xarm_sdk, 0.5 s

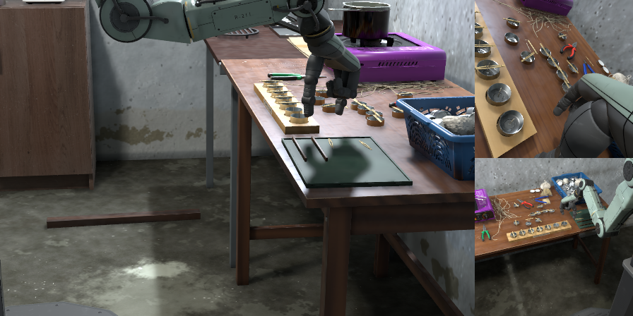R 639 -38 60, -11 -5 -99, 87 47 -12, 47, tips 20 11 149, 20 101 150, 8 52 89, -13 49 79. Camera 128 -1586 480, 19 93 -31, 98 -20 1
arm.set_servo_cartesian([638.7, -37.6, 59.6, -173.1, -0.4, 118.1])
arm.set_gripper_position(348)
arm.move_thumb(20.1, 10.6, 149.0)
arm.move_index(19.6, 101.4, 150.4)
arm.move_middle(8.3, 52.2, 89.5)
arm.move_ring(-13.4, 48.7, 79.5)

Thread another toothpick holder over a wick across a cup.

arm.set_servo_cartesian([646.0, -92.5, 59.6, -169.5, -0.1, 97.8])
arm.set_gripper_position(349)
arm.move_thumb(19.5, 10.9, 149.1)
arm.move_middle(8.3, 52.1, 89.6)
arm.move_ring(-13.4, 49.1, 78.7)
